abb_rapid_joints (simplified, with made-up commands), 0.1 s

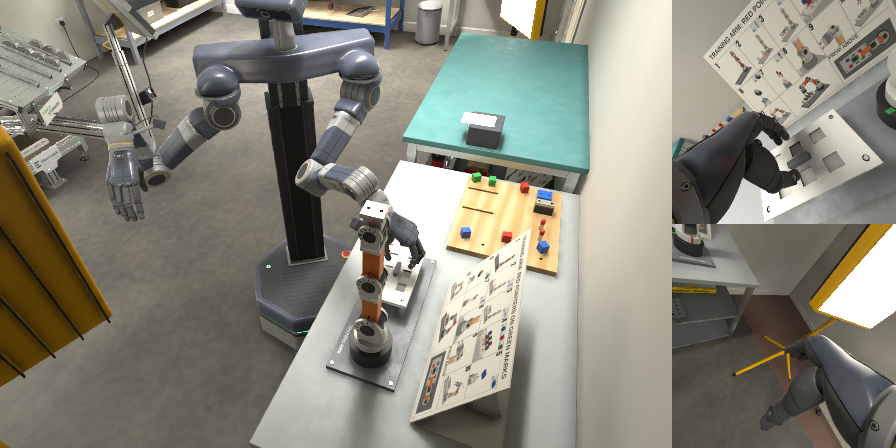R joints 83 60 -29 112 69 -115 -2, 348 -438 258, 0 0 -100, 100 0 0, 96, tips 15 -12 123, 21 106 124, 4 106 125, -13 107 122, -28 104 102. L joints -44 55 52 83 -70 -86 36, 569 206 121, 1 1 -100, -55 -83 -2, 47, tips 15 -16 124, 23 -78 126, 6 -78 125, -10 -40 66, -21 -39 59. Torso joints 502. Base. Camera 1328 -74 972, -73 11 -67, 18 98 -3
T_ROB_R: MoveAbsJ [83.5,60.1,-29.4,111.6,69.1,-115.4,-2.0], v10, fine, tool0;
T_ROB_R: g_MoveTo 96.0;
T_ROB_R: Set_thumb [14.9,-12.0,123.1];
T_ROB_R: Set_index [21.1,105.6,124.2];
T_ROB_R: Set_middle [3.9,106.3,125.3];
T_ROB_R: Set_ring [-12.6,106.7,121.6];
T_ROB_R: Set_little [-28.2,104.3,102.2];
T_ROB_L: MoveAbsJ [-44.2,55.4,51.8,83.5,-69.5,-85.7,35.7], v10, fine, tool0;
T_ROB_L: g_MoveTo 47.3;
T_ROB_L: Set_thumb [15.1,-15.8,124.5];
T_ROB_L: Set_index [23.3,-78.1,125.8];
T_ROB_L: Set_middle [6.3,-78.1,125.3];
T_ROB_L: Set_ring [-10.0,-40.2,65.9];
T_ROB_L: Set_little [-21.2,-39.5,59.1];
Set_torso [501.6];
Set_base [0.0,0.0,0.0];

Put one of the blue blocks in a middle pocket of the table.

T_ROB_R: MoveAbsJ [83.4,60.1,-29.5,111.7,69.1,-115.4,-1.9], v10, fine, tool0;
T_ROB_L: MoveAbsJ [-41.1,58.3,51.9,86.4,-68.8,-85.8,25.0], v300, fine, tool0;
T_ROB_L: g_MoveTo 49.4;
T_ROB_L: Set_thumb [15.2,-14.5,124.4];
T_ROB_L: Set_index [23.3,-78.9,125.7];
T_ROB_L: Set_middle [6.3,-78.9,125.2];
T_ROB_L: Set_ring [-10.1,-40.6,65.9];
T_ROB_L: Set_little [-21.0,-39.5,59.1];
